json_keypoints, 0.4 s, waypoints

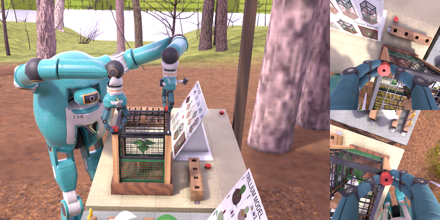R 532 -28 302, 0 -1 -100, -21 -98 1, 19, tips 0 -18 145, 12 19 146, -12 19 146. L 469 258 303, 0 0 -100, 94 -33 0, 19, tips 0 18 145, 12 -16 145, -12 -20 146. Base. Camera 1767 -597 974, -77 50 -40, 53 85 2
{"right": {"points": [531.6, -27.0, 422.0, 535.9, -9.0, 301.8, 527.7, -47.5, 302.2], "thumb": [0.0, -17.6, 144.8], "index": [11.5, 18.7, 145.8], "middle": [-11.5, 19.0, 146.1]}, "left": {"points": [469.2, 258.5, 422.8, 487.2, 251.6, 302.7, 450.2, 264.5, 302.8], "thumb": [0.0, 18.1, 144.7], "index": [11.5, -16.4, 145.2], "middle": [-11.5, -20.0, 146.4]}, "base": [0.0, 0.0, 0.000]}

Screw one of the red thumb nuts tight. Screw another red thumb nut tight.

{"right": {"points": [532.5, -28.5, 422.3, 543.9, -24.6, 302.3, 521.8, -34.7, 302.3], "thumb": [0.0, -3.6, 138.8], "index": [11.5, 7.9, 141.9], "middle": [-11.5, 7.1, 142.2]}, "left": {"points": [467.5, 257.0, 422.5, 470.8, 244.6, 302.6, 463.3, 268.0, 302.4], "thumb": [0.0, 4.8, 139.5], "index": [11.5, -7.7, 142.3], "middle": [-11.5, -7.7, 142.4]}, "base": [0.0, -0.1, 0.000]}
